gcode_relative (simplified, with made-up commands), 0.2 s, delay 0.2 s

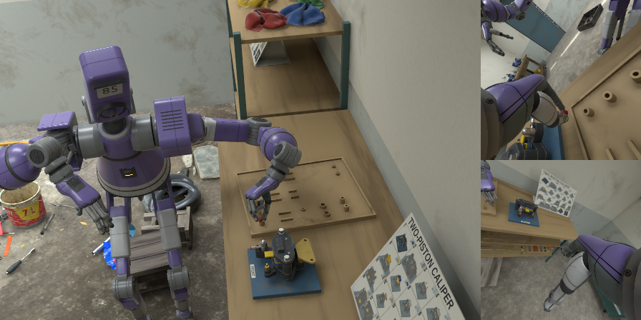R 481 -54 1089, 0 1 -100, 67 74 1, 96, tips 15 -12 123, 21 106 124, 4 106 125, -13 107 122. L 344 419 889, 34 -2 -94, -8 100 -5, 2, tips 15 -34 124, 16 -57 126, 6 -44 67, -10 -42 60. Base. Camera 1687 238 2014, -83 8 -55, 15 99 -7

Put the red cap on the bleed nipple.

T2 G91 G1 X30.2 Y-2.2 Z10.3 A-0.1 B-0.4 C10.6 S0.1
